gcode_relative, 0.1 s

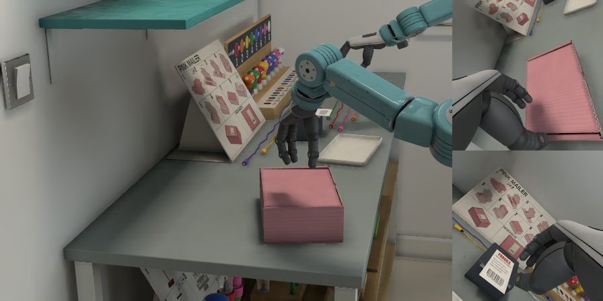R 472 -501 198, 37 -4 -93, 92 -10 38, 22, tips 15 28 124, 21 65 125, 4 65 125. L 562 215 172, -8 10 -99, -62 78 13, 55, tips 15 -12 124, 21 -82 125, 4 -82 125. Base. Camera 474 1650 653, 16 -94 -30, -99 -16 -3

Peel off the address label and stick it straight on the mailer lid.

T1 G91 G1 X0.6 Y-0.6 Z-3.8 A-0.1 B-1.3 C0.0 S22.1
T2 G91 G1 X0.0 Y0.0 Z0.0 A0.0 B0.0 C0.0 S55.6
